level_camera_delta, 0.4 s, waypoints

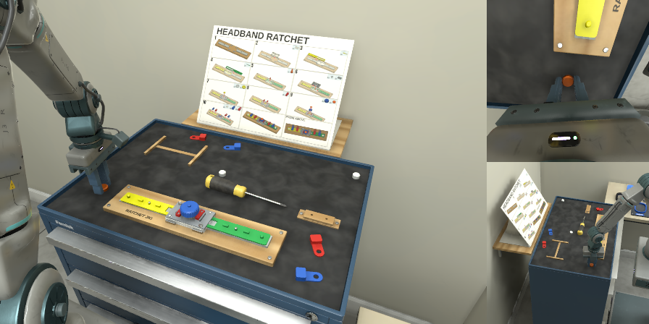R -340 525 662, 0 100 0, -22 0 -98, 23. Base. Camera 538, 0 57 82, 100 0 0

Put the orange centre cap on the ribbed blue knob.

R502490500500500499478 B500500500
